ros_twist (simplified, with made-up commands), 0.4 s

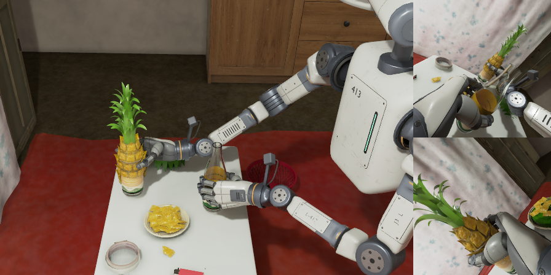R 575 -326 553, 87 49 -5, 49 -87 0, 78, tips 18 3 125, 22 96 125, 3 95 124, -14 93 123, -28 110 98. L 358 -206 532, 7 -93 -35, -100 -7 0, 59, tips 15 -10 124, 21 -84 126, 4 -84 125, -13 -84 122, -28 -81 109. Camera 693 697 1343, -26 -78 -57, -95 30 3

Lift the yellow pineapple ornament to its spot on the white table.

right_twist: {linear: {x: -0.173, y: 0.054, z: 0.017}, angular: {x: 0.01, y: -0.02, z: -0.02}}
right_gripper: {position: 0.063}
right_thumb: {thumb_x: -0.003, thumb_y: 0.000, thumb_z: 0.001}
right_index: {index_x: 0.000, index_y: 0.000, index_z: 0.000}
right_middle: {middle_x: 0.000, middle_y: 0.000, middle_z: 0.000}
right_ring: {ring_x: 0.000, ring_y: 0.000, ring_z: 0.000}
right_little: {little_x: 0.000, little_y: 0.000, little_z: 0.000}
left_twist: {linear: {x: 0.022, y: 0.087, z: 0.035}, angular: {x: 0.00, y: 0.01, z: 0.06}}
left_gripper: {position: 0.045}
left_thumb: {thumb_x: 0.000, thumb_y: 0.000, thumb_z: 0.000}
left_index: {index_x: 0.000, index_y: 0.000, index_z: 0.000}
left_middle: {middle_x: 0.000, middle_y: 0.000, middle_z: 0.000}
left_ring: {ring_x: 0.000, ring_y: 0.000, ring_z: 0.000}
left_little: {little_x: 0.000, little_y: 0.000, little_z: 0.000}
